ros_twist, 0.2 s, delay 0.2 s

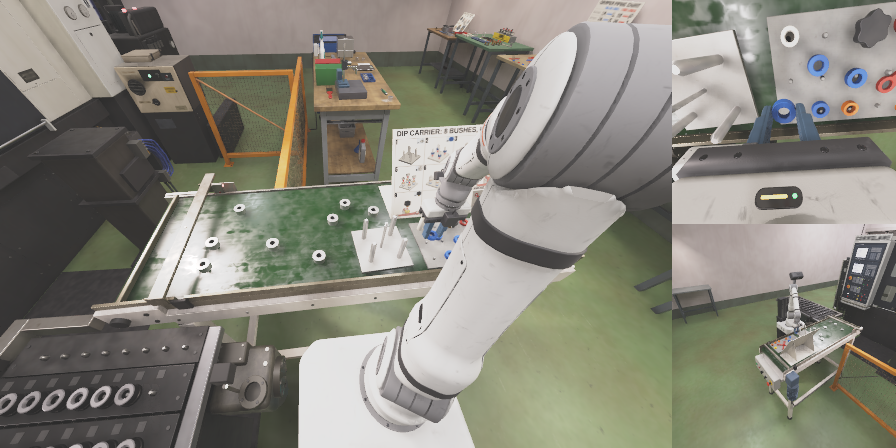R 393 -184 87, -1 0 -100, 1 -100 0, 31. Base. Head -6 48. Camera 2 141 597, 66 -7 -74, -10 -100 0

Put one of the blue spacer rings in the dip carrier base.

twist: {linear: {x: 0.059, y: 0.186, z: 0.127}, angular: {x: -0.02, y: 0.00, z: 0.07}}
gripper: {position: 0.000}
cmd_vel: {linear: {x: 0.000, y: 0.000}, angular: {z: 0.00}}
head: {pan: 0.00, tilt: 0.00}
